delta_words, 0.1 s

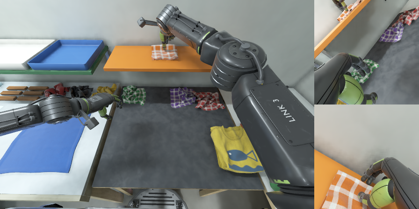R 41 276 664, 3 95 31, 11 -31 95, 22, tips 15 28 124, 24 65 125, 7 65 125, -10 40 66, -21 39 59. L -190 429 333, 13 97 22, -49 26 -83, 45, tips 15 -16 124, 23 -77 125, 7 -76 125, -10 -40 66, -21 -39 60. Base. Camera 610, 0 75 66, 100 0 0

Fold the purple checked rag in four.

R right 1 up 17 near 1 tipaway 4 tipright 1 close 1t500500500i500500500m500500500r500500500l500500500 L right 0 close 1t500500500i500500500m500500500r500500499l500500500 B500500500
